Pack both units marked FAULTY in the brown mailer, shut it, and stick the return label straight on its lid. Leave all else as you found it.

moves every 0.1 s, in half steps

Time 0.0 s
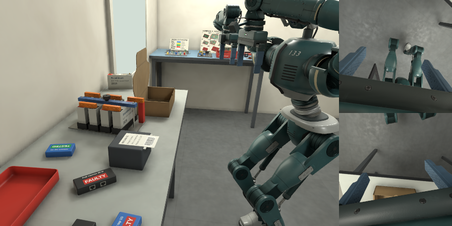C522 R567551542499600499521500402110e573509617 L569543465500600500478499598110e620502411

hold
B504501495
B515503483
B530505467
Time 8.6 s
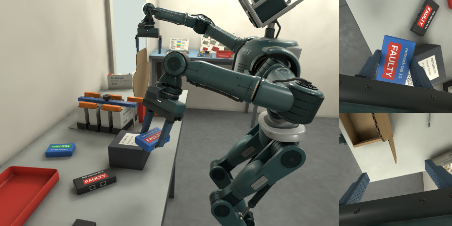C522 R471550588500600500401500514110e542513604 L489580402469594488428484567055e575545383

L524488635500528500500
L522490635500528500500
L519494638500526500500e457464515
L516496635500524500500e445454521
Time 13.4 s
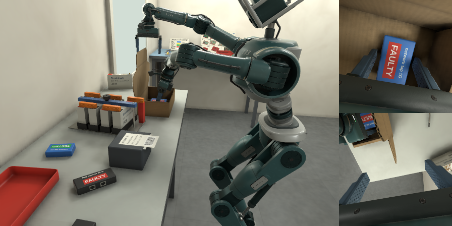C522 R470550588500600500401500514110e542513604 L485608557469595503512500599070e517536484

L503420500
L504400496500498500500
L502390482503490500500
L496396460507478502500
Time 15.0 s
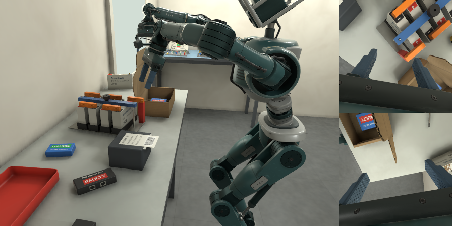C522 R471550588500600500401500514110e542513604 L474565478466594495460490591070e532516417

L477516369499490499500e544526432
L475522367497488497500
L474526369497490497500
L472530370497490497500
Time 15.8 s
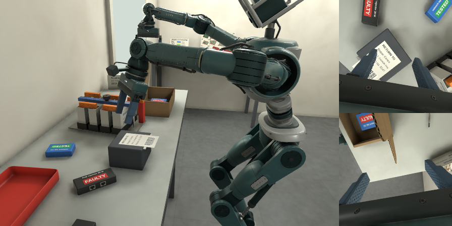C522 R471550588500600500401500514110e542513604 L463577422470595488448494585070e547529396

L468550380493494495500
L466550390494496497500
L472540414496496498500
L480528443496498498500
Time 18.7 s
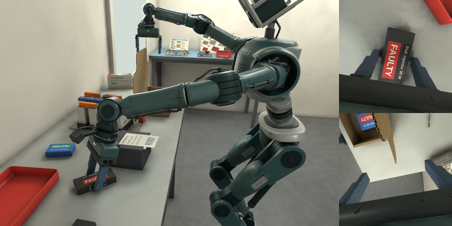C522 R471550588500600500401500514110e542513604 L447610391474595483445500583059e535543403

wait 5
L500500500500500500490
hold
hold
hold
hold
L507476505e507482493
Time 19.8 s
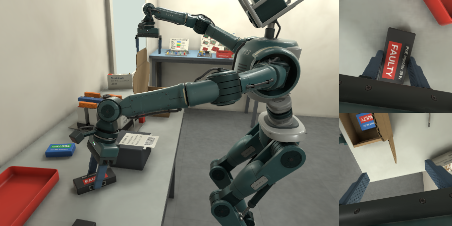C522 R471550588500600500401500514110e542513604 L447610391474595483445500583047e535543404

L512448508e518468487
L517412509501504499500
L521388511502510496500
L524376514502518493500
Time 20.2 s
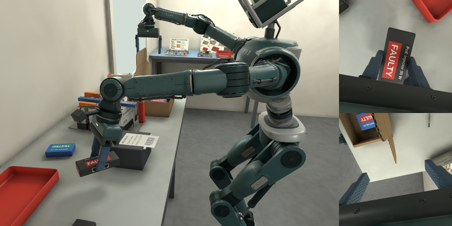C522 R470550588500600500401500514110e542513604 L451593393474595484448500585047e540535400

L530376521503522492500
L545384540503526492500
L561402558503526492500
L572424578502526493500
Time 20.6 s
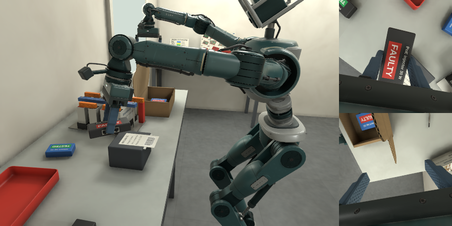C522 R470550588500600500401500514110e542513604 L460569401477597490464501593047e547528397

L577448592503524494500e539488477
L578470602503522494500e536494480
L578486611502520496500e523498487
L572500616503518497500e513498493
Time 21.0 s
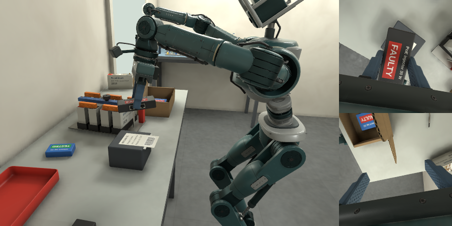C522 R471550588500600500401500514110e542513604 L477562422479598494480501598047e554527393

L565510617503516497500
L560518621501516499500
L555522624501516501500
L549526626503514500500e466478528
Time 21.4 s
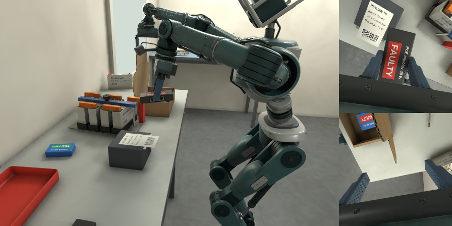C522 R471550588500600500401500514110e542513604 L490565447478598497491501600047e552526394

L540530626503512500500e454470542
L530532627501510501500e443470553
L525534630501510501500e435468568
L516534632503510503500e430468584
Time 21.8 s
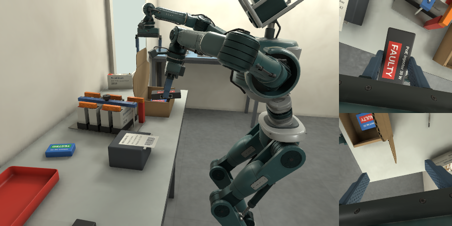C522 R471550588500600500401500514110e542513604 L497571474477597499499501600047e540519405

L508534632503510503500e430476595
L498534636501510504500e429482609
L486532633501508504500e436492616
L478530632503508506500e444500620
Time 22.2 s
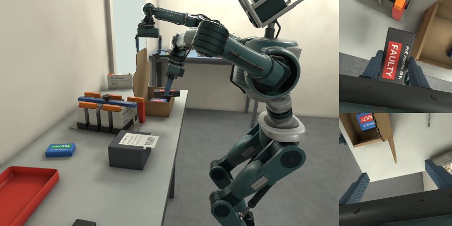C522 R470550588500600500401500514110e542513604 L496578501474597501506501600047e526514428

L469528632503508506500e454508621
L461524626503508506500e466514619
L454522619503506506500
L461516593501504504500
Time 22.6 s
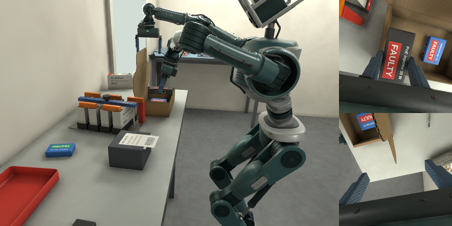C522 R470550588500600500401500514110e542513604 L488584527471596503511501599047e518517453

L474510563501504504500
L485504533
hold
hold
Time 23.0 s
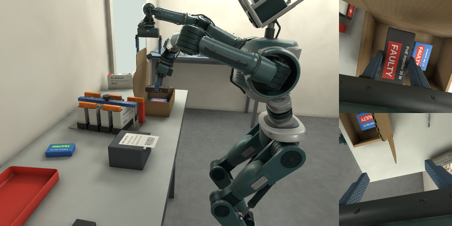C522 R470550588500600500401500514110e542513604 L485585536469595504512500599047e517519461

hold
L494522503
L487548504
L489570502
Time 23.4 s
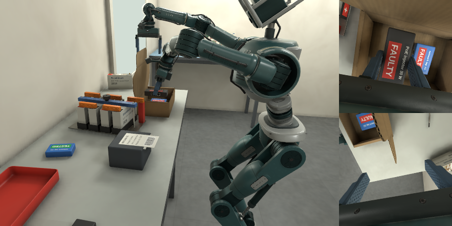C522 R470550588500600500401500514110e542513604 L483592536469595504512500599047e516522462

L493576501
L497572500
L500558500
L500546500
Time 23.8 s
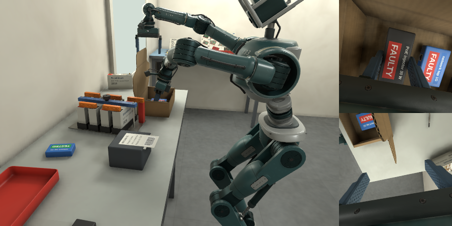C522 R470550588500600500401500514110e542513604 L482606536469595504512500599047e514530464

L500532500
L500516500
hold
hold
L501500499500500500515
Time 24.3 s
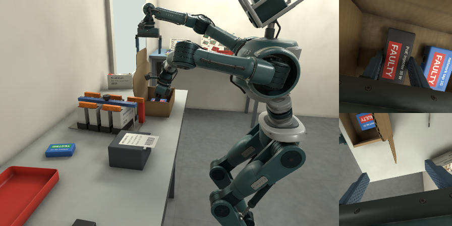C522 R471550588500600500401500514110e542513604 L482610536469595504512500599047e514532465

hold
L500500500
hold
hold
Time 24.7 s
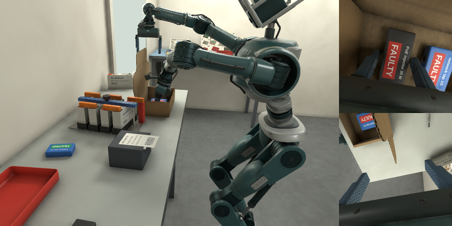C522 R471550588500600500401500514110e542513604 L482610536469595504512500599062e514532465

hold
L500476500
L500448500
L503418500e510452488
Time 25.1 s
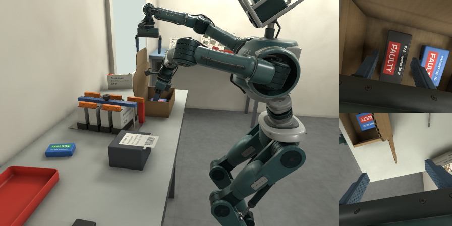C522 R471550588500600500401500514110e542513604 L482602536469595504512500599062e514530464

L510402502504496502500e515442484
L517400506517486512500
L522414509529474520500
L526418514540464528500
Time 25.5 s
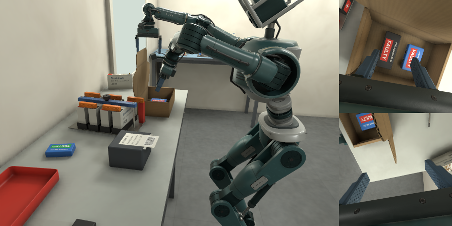C522 R471550588500600500401500514110e542513604 L486582537458590513499485599062e518518458

L531418515548456532500
L539414516553452530500
L542414513554450529500
L544414506554446523500
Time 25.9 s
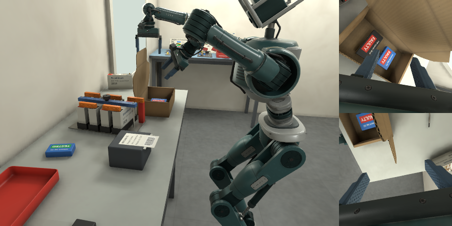C522 R471550588500600500401500514110e542513604 L495564540433570524474447581062e523508454

L545418499555446518500
L543422490556446508500
L538432482558446498500
L520452465554452482500
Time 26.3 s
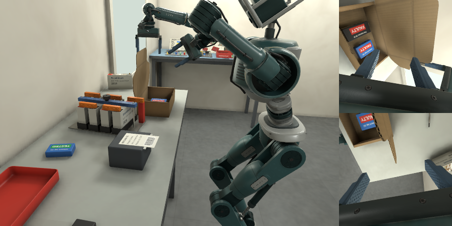C522 R471550588500600500401500514110e542513604 L504548537422558521452421538062e526501455

L496474452549464465500
L463500436543478449500
L436518425536490439500
L419532425531500436500e500586380
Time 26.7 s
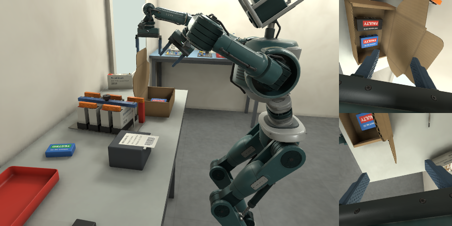C522 R471550588500600500401500514110e542513604 L494548523445577531420440507062e525511434

L411538427528506439500
L406542431525508444500
L406540434522510447500
L409540437519510453500
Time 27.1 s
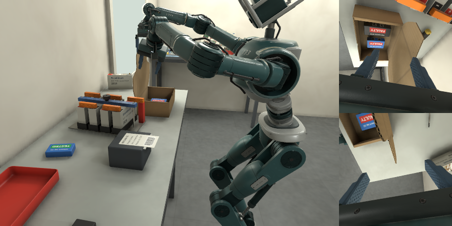C522 R471550588500600500401500514110e542513604 L474557508482585549403477505062e524528421

L413534444517510457500
L430528456513508467500
L448520467509506475500
L471510480505504487500
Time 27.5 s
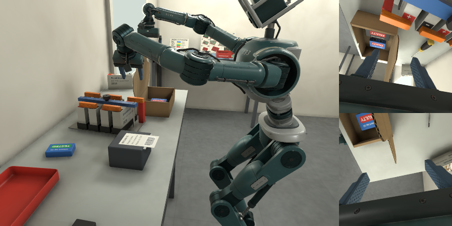C522 R470550588500600500401500514110e542513604 L461562499505582557400499510062e520536428

L489502494502502496500
hold
hold
R500524500500500500460 L501518513499498501464
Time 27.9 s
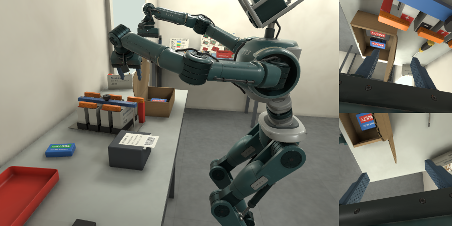C522 R470550588500600500401500514109e542513604 L460563500506582557401500510062e519536429

R501548499500500500460 L502536526
R500562500500500500460 L502548534500500500500
R500562500500500500460e501516518 L502546534
R501556499500500500460 L503544530
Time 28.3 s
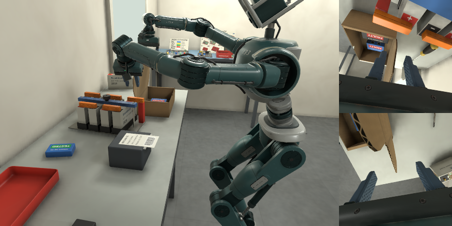C522 R471563588500600500401500514073e543517608 L461572506506582557401500510030e518540431

R501546499500500500460 L503536524
R500528500500500500460 L502522514
R500510500500500500466 L500506506
L500500500
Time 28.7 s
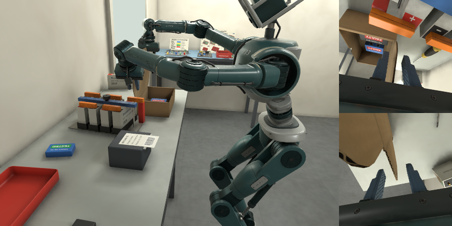C522 R471568588500600500401500514037e543519610 L461576509506582557401500510026e517542432

hold
hold
R500498500500500500474 L500500500500500500474
hold
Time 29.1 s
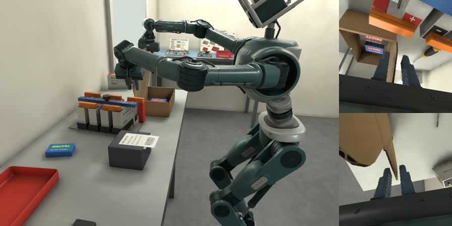C522 R471568588500600500401500514013e543519610 L461576509505582557401500510019e517542432

hold
hold
hold
hold
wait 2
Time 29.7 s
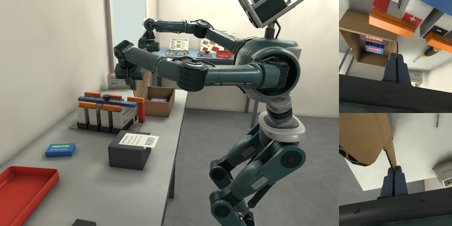C522 R471568588500600500401500514002e543519610 L461576509506582557401500510002e517542432

R501500499500508500500 L503500500500492500500
R506500497500516500500 L506500500500484500500
R511500498500524500500 L510500499500476500500
R514500495500532500500 L514500501500470500500
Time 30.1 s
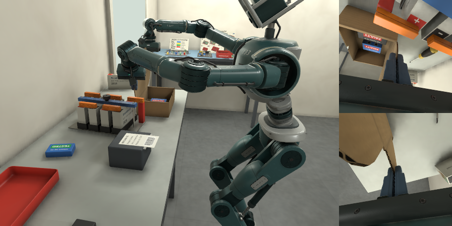C522 R472568588500600500403499524002e544518611 L462576509500582557400500500002e519542428

R519502491499544499500 L517500503500458500500
R522502488499552499500 L521500505500448500500e521476461
R522502485500556500500 L522500509500444500500e520470468
R522502482500560500500 L522500512500442500500e513470482
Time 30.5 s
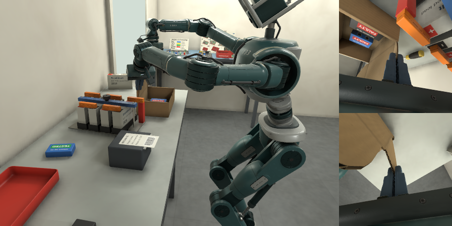C522 R476568586499600500418499557002e546516614 L466576510479582554407499464002e523538420

R521502478499564499500 L522500515500438500500e507466496
R519502477499564499500 L521500516500438500500e498464515
R515500475499562499500 L518500519499438499500
R514502474500562500500 L518500522500438500500
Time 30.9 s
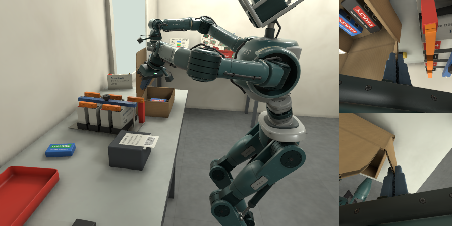C522 R480568581499600500452500588002e548513614 L471576513457582539433500426002e523531422

R517506471498564507500e515478502 L519504523503438506500
R522510471498562515500 L520508522505442514500
R527516473498556524500 L522512521508444523500
R529522476497550532500 L523518519509450530500
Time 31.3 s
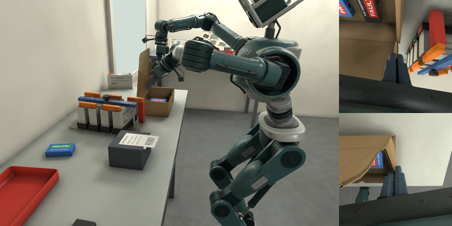C522 R485570575488599502495498600002e553508616 L475578517436574518472499404002e519527433

R532528481497538538500 L522522515510464537500
R533534486498526542500e543492534 L521526508510478543500e482522552
R530534491501512540500e530512535 L518524502507488540500e486524540
R526532495502504534500e518526535 L514522501506496536500e489526532
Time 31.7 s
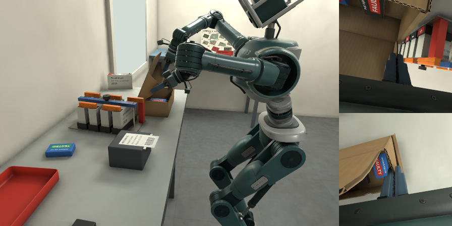C522 R491576572458591506515501599002e562506623 L480583519414550509490501401002e515532443

R519526496502500526500e507530529 L508518500503498527500
R514520498502500520500 L507514499503500521500
R509512498 L504506499501500513500
R503504497499500501500
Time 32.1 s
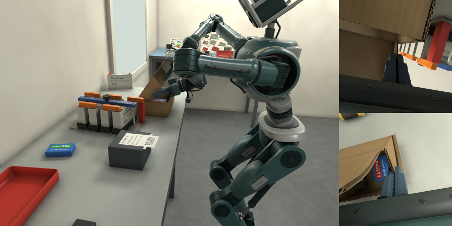C522 R494580571444583508515501599002e563511627 L482586519407536510490502401002e514536447

R501502499499500499500
R500502500
R500502500499500499540
R501502499499500499540
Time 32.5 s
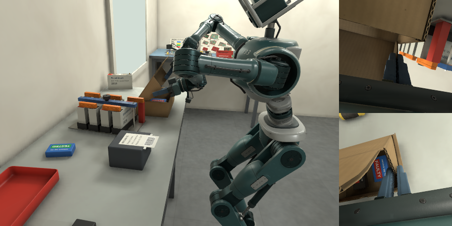C522 R494580571444583507516502599013e563511628 L482586519407536510490502401002e514536447

R501498499500500500540
R503498500500500500540
R503496500500500500540
R517490498500500500537
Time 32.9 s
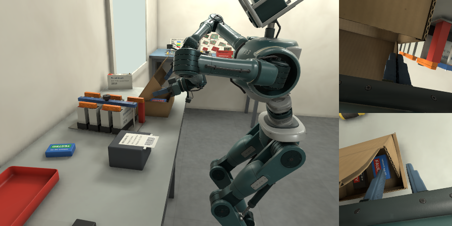C522 R495579571444583507515502599042e564511628 L482586519407536510490502401002e514536447

R533480497
R535474506 L500500500
R529470520500498500500
R518458543501486501500
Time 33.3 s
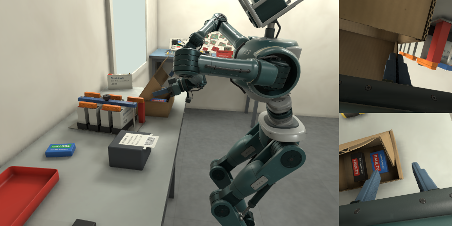C522 R502573574444583506513502599068e570510631 L482586519407536510490502401002e514536447

R510442561503472503500
R502432561506458503500
R490426551507448502500
R478428532508442500500e535512514
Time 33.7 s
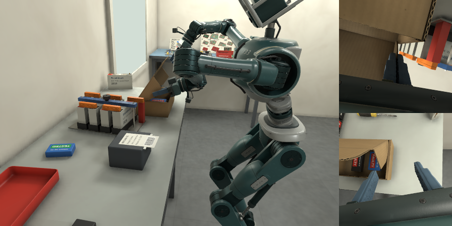C522 R501558586443582491482498598072e586517642 L482586519407536510490502401002e514536447

R468428516510438496500
R456430497513434491500
R447440475515430486500
R440452452518428481500
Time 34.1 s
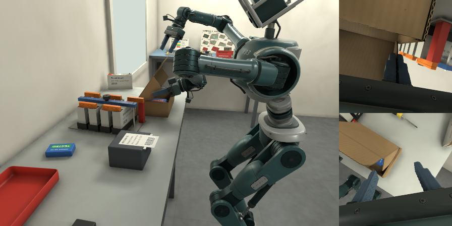C522 R492544583459588474437494577072e580513638 L482586519407536510490502401002e514536447

R439468437519432477500
R442490423522434468500
R451510417525438466500
R464528419527444464500
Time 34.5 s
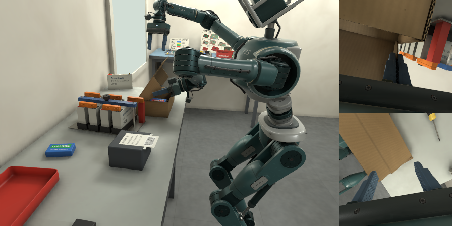C522 R481544567495598479408504538072e553507615 L482586519407536510490502401002e514536447

R477540426527450464500
R495544442522462471500
R510544458519472477500
R524542475512484486500e490506474
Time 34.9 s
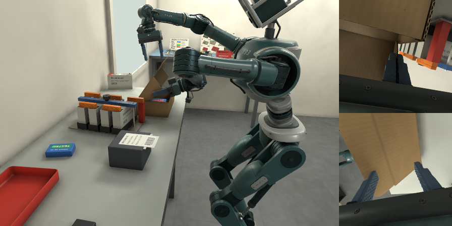C522 R481553555520598496403520515072e538512590 L482586519407536510490502401002e514536447

R534538487504494496500
R537544496
R530554497500500500500
R514564498 L499498501
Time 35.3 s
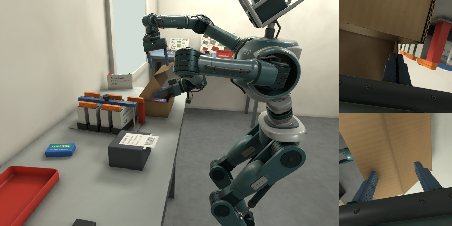C522 R488563553521598497403521513073e539512595 L482586519407535510490502401002e514536447

R499566501500500500500
R487558504500500494500
R480546505498500489500
R479536503498500483500
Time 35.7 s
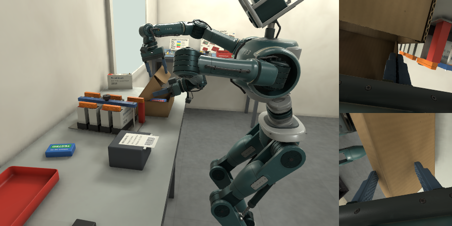C522 R485572554528596496405528513073e536518594 L482586519407535510490502401002e514536447

R483526502499500482500
R489516502499500487500
hold
R497504503500502503500
